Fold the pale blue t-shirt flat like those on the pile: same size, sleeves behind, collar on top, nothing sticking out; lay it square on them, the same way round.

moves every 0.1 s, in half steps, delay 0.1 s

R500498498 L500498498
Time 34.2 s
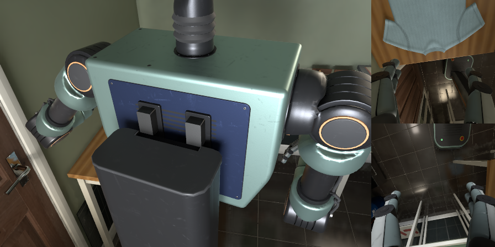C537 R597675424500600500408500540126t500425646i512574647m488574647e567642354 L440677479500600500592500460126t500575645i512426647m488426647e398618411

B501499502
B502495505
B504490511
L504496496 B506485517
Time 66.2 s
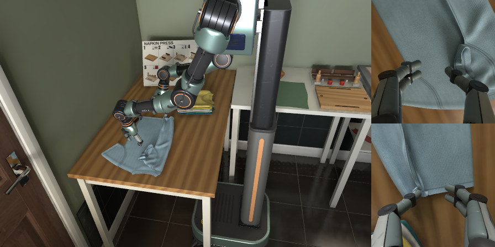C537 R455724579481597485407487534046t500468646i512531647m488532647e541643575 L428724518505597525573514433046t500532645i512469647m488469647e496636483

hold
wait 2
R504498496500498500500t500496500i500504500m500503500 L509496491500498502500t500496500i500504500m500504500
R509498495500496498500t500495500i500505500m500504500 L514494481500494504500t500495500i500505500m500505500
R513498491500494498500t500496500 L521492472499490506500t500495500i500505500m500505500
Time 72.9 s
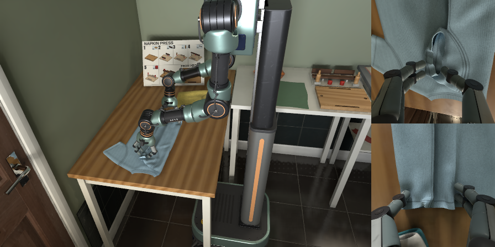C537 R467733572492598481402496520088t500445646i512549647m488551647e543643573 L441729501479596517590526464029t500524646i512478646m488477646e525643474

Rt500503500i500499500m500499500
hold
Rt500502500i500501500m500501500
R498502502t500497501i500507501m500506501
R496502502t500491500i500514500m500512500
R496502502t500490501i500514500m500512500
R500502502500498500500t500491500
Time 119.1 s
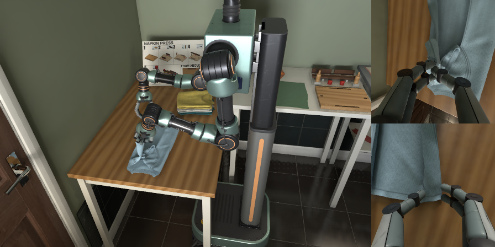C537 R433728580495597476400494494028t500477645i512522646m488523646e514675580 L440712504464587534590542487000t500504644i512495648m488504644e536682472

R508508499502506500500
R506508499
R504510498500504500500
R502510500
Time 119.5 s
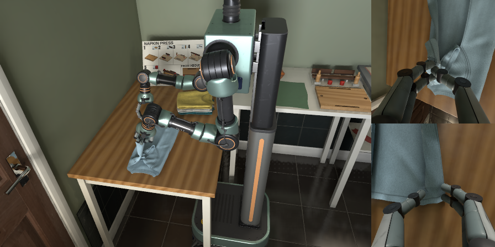C537 R434731579494597477400494498030t500476646i512524647m488523647e516676579 L440712504464587534590542487000t500504644i512495648m488504644e536682472

R502510502
R502508500
R502506500
hold
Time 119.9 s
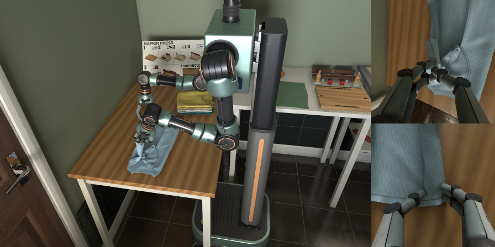C537 R434733579494597477400494499030t500476646i512524647m488523647e516676580 L440712504464587534590542487000t500504644i512495648m488504644e536682472

R502500500
hold
hold
Rt500499500
R502502498t500499499i500499499
hold
R502504498
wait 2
R502504498m500499499
Rt500503500i500498500m500497499
Rt500505499i500496499m500495499
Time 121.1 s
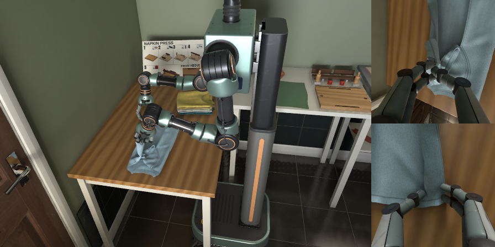C537 R434733579494597477400493499030t500476645i512522646m488523646e516676580 L440712504464587534590542487000t500504644i512495648m488504644e536682472

Rt500506499i500495499m500495499
hold
Rt500501500m500498500
Ri500500501
R504504498t500498501m500500501
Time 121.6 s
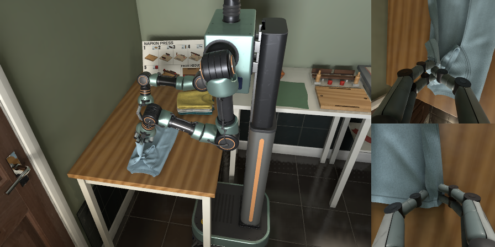C537 R434734579494597477400494499020t500481644i512518646m488518645e516676580 L440712504464587534590542487000t500504644i512495648m488504644e536682472

Rt500500501i500499500m500499500
R506504499t500508498i500493498m500492499
R508506499t500518493i500485494m500485495
R508506499t500522490i500482493m500481494
R508504499t500518491i500485494m500485494
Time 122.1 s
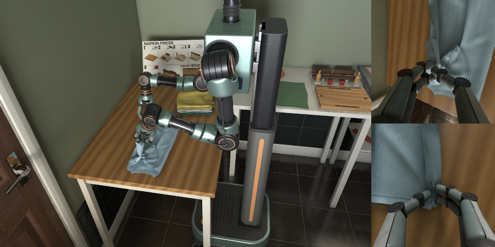C537 R435734579494597477400494499001t500492641i512509643m488509643e516676579 L440712504464587534590542487000t500504644i512495648m488504644e536682472

R508500501t500513494i500488496m500488496
R510502499t500513494
R510504499m500488496
R510506499t500514493i500488495m500487495
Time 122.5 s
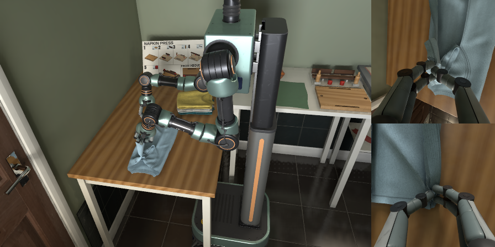C537 R436734579494597477400493499000t500493641i512507643m488507643e518677579 L440712504464587534590542487000t500504644i512495648m488504644e536682472

R512506499t500515492
R512506499
Ri500487495m500486495
R506506501500500498500
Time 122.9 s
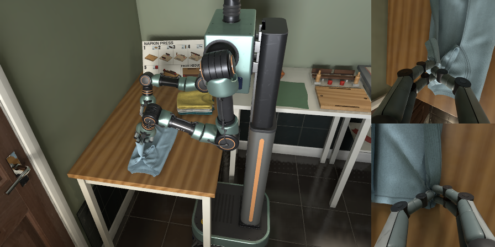C537 R437734579493597477400493499000t500494641i512506643m488507643e519677579 L440712504464587534590542487000t500504644i512495648m488504644e536682472

Ri500487494
Rt500516491m500486494
Ri500487494
R506506501
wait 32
R508498501498502504500
R510490501497502510500
R512482501496502514500t500517491m500486494
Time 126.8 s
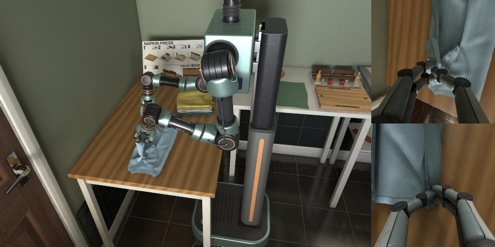C537 R437734579492597476400492500000t500493641i512506644m488506644e520678579 L439712504465587534590542487000t500504644i512495648m488504644e536682472

R512478499496502516500
R512478499496502516500
R512480499496502516500i500486493m500485493
R514482500496502516500
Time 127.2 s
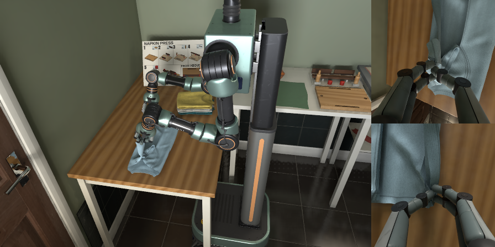C537 R439730579481595474402481501000t500494642i512506644m488506644e527680578 L440712504464587534590542487000t500504644i512495648m488504644e536682472

R516484498496502516500
R518486498496502514500t500517491
R518488498498502516500
R520490498498502516500
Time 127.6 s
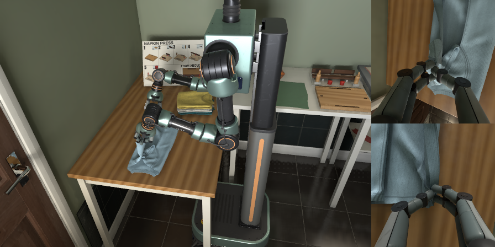C537 R442726579471592472404471503000t500494642i512506644m488506644e535682578 L440712504464587534590542487000t500504644i512495648m488504644e536682472

R521492496498502516500t500518490i500485493m500484492
R519494496500502514500
R519498496500502514500
R519500496500502516500
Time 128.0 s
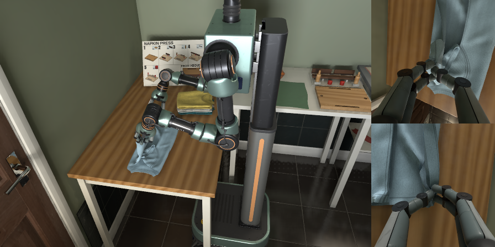C537 R445725578461588473408461505000t500494642i512506645m488506645e544683577 L440712504464587534590542487000t500504644i512495648m488504644e536682472

R518502498502504516500 L504500500
R516500500503502512500 L514502498502500502500
R512500499501502508500 L525506495504498504500
R510502499501502508500 L529510493506496505500
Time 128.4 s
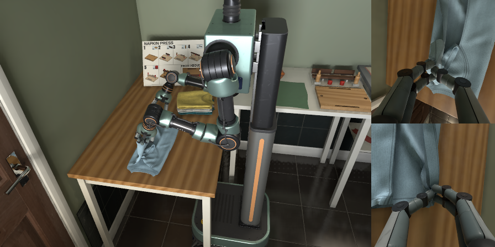C537 R448726578452584474413452506000t500494642i512505645m488506645e554683575 L442713504463586535590543488000t500504644i512495648m488504644e539682471

R508502499501502508500 L527512495505496507500
R508502499501502508500 L527516493505498507500
R506502499501502506500 L525516495505498507500
R508504497501502506500 L523514494505496507500
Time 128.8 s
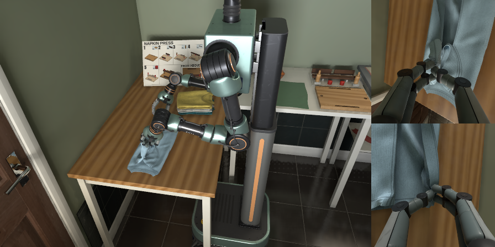C537 R449726578447581475415447507000t500494642i512506645m488506645e557683574 L446716503460584537588546491000t500504644i512495648m488504644e546680469

R506504499501502506500 L523516494503496506500
R506504499501502508500 L521518494503498506500
R506504499503502508500 L519518496505498507500
R506504499503502508500 L515520496505496507500
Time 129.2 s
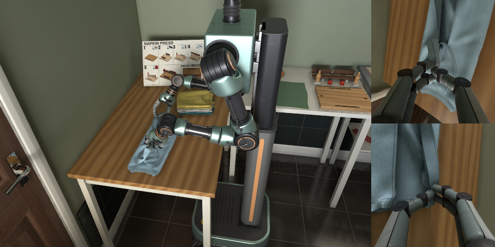C537 R451727577443579477418443507000t500494642i512506645m488506645e561682572 L451720502454580539586551495000t500504644i512495648m488504644e555677465

R506502501501502506500 L512518497503496506500
R504502500 L508512499
hold
hold
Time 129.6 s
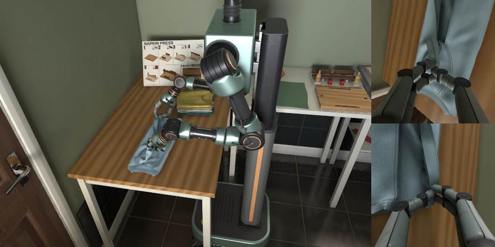C537 R451728577440577478420440507000t500494642i512506645m488506645e563681571 L452722502451578539584554497000t500504644i512495648m488504644e558676465

hold
hold
hold
hold
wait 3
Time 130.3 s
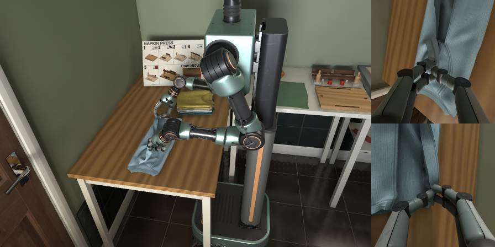C537 R451728577440577478420441507000t500494642i512506645m488506645e563681571 L452722502452578539584553497000t500504644i512495648m488504644e558676465

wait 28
R500498500t500515492i500488494m500487494 L500498500t500488493i500513493m500503497
R498496500t500501498i500500498m500499498 L498498500t500501498i500500497m500491501
R496496502t500486502i500514501m500513501 Lt500516501i500486499m500482502
R494496501t500480503i500519502m500518502 L496500500t500521501i500481499m500478503
R494496501t500479503i500519502m500519502 L496500500t500522502i500481500
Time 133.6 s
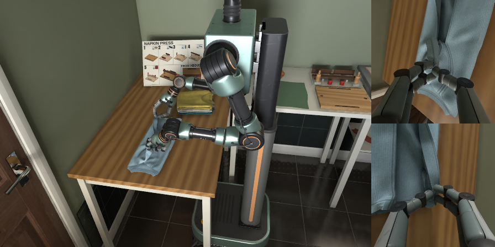C537 R450727578440577478420440507014t500484644i512515645m488515646e562682572 L451722501452578539584553497010t500515645i512486646m488491645e558676465

R494494499t500489502i500510501m500510501 L496500500t500511501i500490500m500485502
R494494499t500497500 L496498500t500503500
R494494501 L496498502
R494496501t500501500 L496498502t500499500m500498500
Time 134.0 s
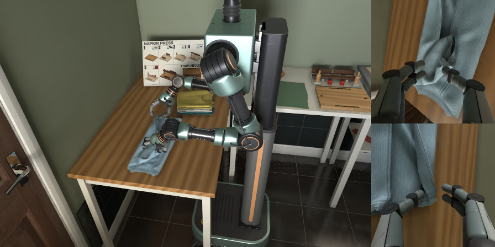C537 R449727578440577478420441507035t500473645i512525646m488525647e561682572 L450722501452578539584553497032t500526645i512476646m488477647e557677464

R494496501 L496500500
R496496502 L496500500
R496494500
R496494500 L498498500
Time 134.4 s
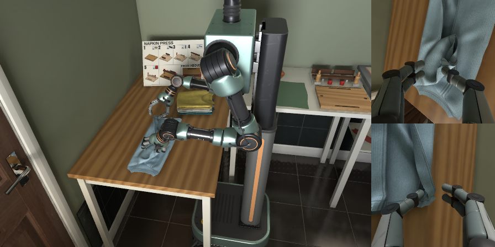C537 R447726578440577478420441508034t500474645i512525646m488525647e559682572 L449723502452578539584553497032t500525645i512476646m488476646e556677464

R496496500 L498498500
R498498502
hold
hold
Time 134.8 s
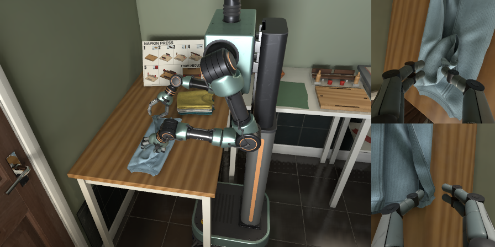C537 R446726578441577478420441508034t500474645i512525646m488525647e558682572 L449723502452578539585553497032t500525645i512476646m488476646e555677464

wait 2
R500496500500500496500 L506500499
R498496500501500492500 L510500497
R496494500499498488500 L517498496
R496496498500498486500 L517498496
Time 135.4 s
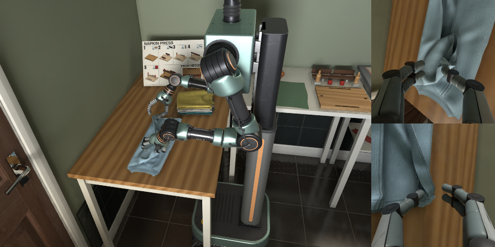C537 R446725578444580478417445507034t500474645i512525646m488525647e555682572 L450723501452578539584553497032t500525645i512476646m488476646e557677464

R494494499500500484500 L519498496
R494494499498500482500 L519498496
R494492499498498482500 L521498494
R494492499498498480500 L519498494
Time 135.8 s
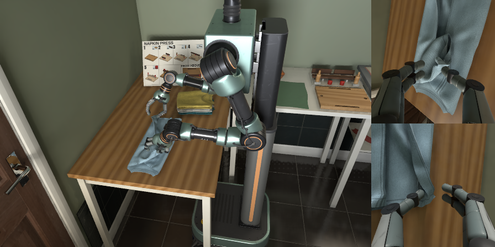C537 R445725578453586477412454507034t500474645i512525646m488525647e550683572 L454723500452578539584553497032t500525645i512476646m488476646e559675463

R494494499498500480500 L517498494500502496500
R494494499500500480500 L517494492501504490500
R494494499500498480500 L515488492499504488500
R494494499498498482500 L515484492500506486500
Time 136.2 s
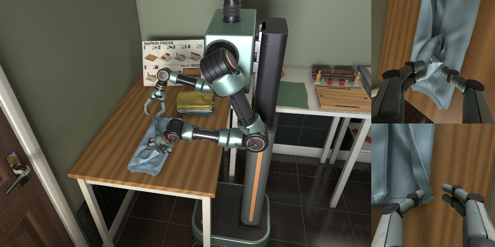C537 R444724578466591477406467507034t500474645i512525646m488525647e541682573 L457722499456580540587550496032t500525645i512476646m488476646e561674460

R496494502498498484500 L513480493500506486500
R496494502500500484500 L511478491500506486500
R496494500500500486500 L511478491499504488500
R498496498499500490500 L509480491499504490500
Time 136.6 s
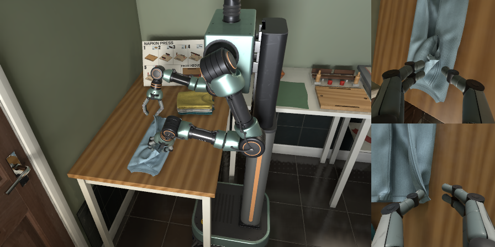C537 R442723578477594476403478506034t500474645i512525646m488525647e533681575 L459718497465584541591541492032t500525645i512476646m488476646e557676454

R500496500501500494500 L507488495
hold
R502498500
hold
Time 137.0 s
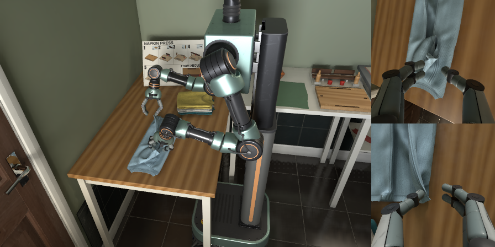C537 R442723578481595476402482506034t500474645i512525646m488525647e530681575 L460717496469586541592538491032t500525645i512476646m488476646e554676451

L502498500
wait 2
R502500500
hold
Re502488502 L502500500e500490504
Re502482504 Le501480506
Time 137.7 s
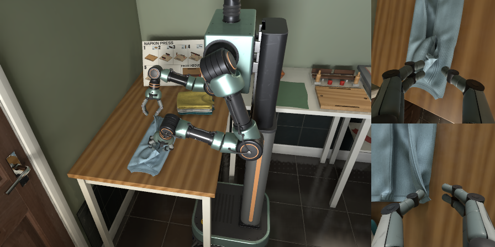C537 R442723578481595476402482506034t500474645i512525646m488525647e530681575 L460716496469586541592538491032t500525645i512476646m488476646e555676451

Re502476504 Le501474506
Re504474504 L502500500e502474504
R502500500e504470504 Le501468506
Re504464504 L502500500e501464506
